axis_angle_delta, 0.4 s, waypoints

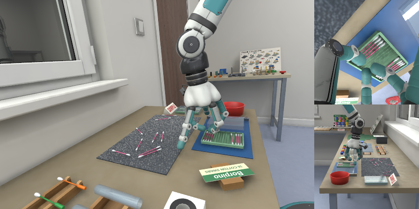R 447 223 30, -15 -9 -99, -99 -1 15, 13, tips 0 -15 133, 113 -37 129, 9 12 133, -9 11 133, -113 -37 129. Base. Camera 300 669 246, 57 -78 -25, -82 -57 -11

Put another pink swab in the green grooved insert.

position: 7.3 6.5 0.3; rotation: 0.02 -0.12 -0.99 31.9; gripper: 1.4; thumb: 0.0 0.0 0.0; index: 0.0 0.0 0.0; middle: 0.0 0.0 0.0; ring: 0.0 0.0 0.0; little: 0.0 0.0 -0.1
base: 0.0 0.0 0.0
